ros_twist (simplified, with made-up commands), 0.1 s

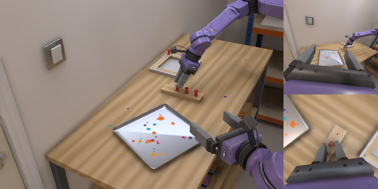R 576 -182 61, 39 14 -91, 34 -94 0, 30. L 459 380 300, 60 -80 -7, -80 -60 -5, 94. Base. Camera 504 1014 819, 17 -81 -56, -98 -17 -5

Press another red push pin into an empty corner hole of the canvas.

right_twist: {linear: {x: 0.018, y: 0.006, z: -0.041}, angular: {x: 0.00, y: 0.00, z: 0.00}}
right_gripper: {position: 0.030}
left_twist: {linear: {x: 0.000, y: 0.000, z: 0.000}, angular: {x: 0.00, y: 0.00, z: 0.00}}
left_gripper: {position: 0.094}
cmd_vel: {linear: {x: 0.000, y: 0.000}, angular: {z: 0.00}}
